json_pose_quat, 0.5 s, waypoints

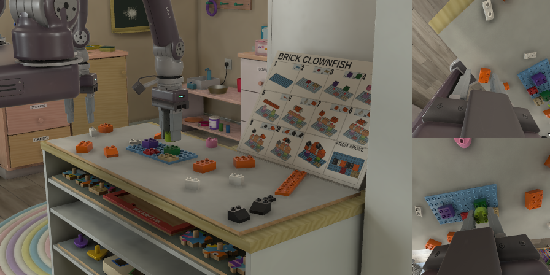R 444 -49 70, 0 0 -100, 6 -100 0, 30. L 313 195 92, 0 -1 -100, 71 -71 1, 46. Base. Camera -455 -1345 472, 60 76 -25, 79 -62 -1
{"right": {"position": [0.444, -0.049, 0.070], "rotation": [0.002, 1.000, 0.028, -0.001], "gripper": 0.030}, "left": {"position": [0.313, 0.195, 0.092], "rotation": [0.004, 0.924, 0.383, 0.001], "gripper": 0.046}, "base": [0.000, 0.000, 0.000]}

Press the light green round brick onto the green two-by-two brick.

{"right": {"position": [0.446, -0.048, 0.063], "rotation": [0.001, 1.000, 0.024, 0.002], "gripper": 0.000}, "left": {"position": [0.311, 0.196, 0.092], "rotation": [0.000, 0.923, 0.386, 0.001]}}
